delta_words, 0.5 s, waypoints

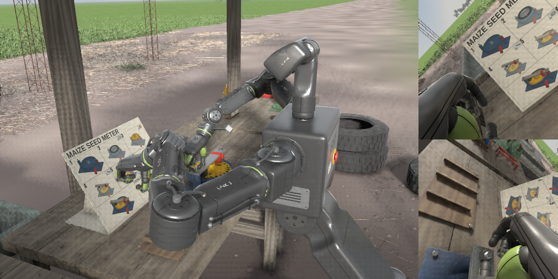R -67 613 1309, -6 100 -6, -67 -8 -74, 13, tips 17 27 107, 17 66 108, 7 43 74, -10 40 66, -21 39 60. L -238 513 991, -25 96 10, 83 26 -49, 15, tips 17 -26 106, 17 -69 108, 6 -43 74, -10 -40 66, -22 -39 60. Base. Camera 714, -1 35 94, 100 2 0

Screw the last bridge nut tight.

R down 2 close 8t500503500i500493500m500500500r500500500l500500500 L away 1 tipaway 0 open 1t500500500m500500500r500499499l500500500 B500500500
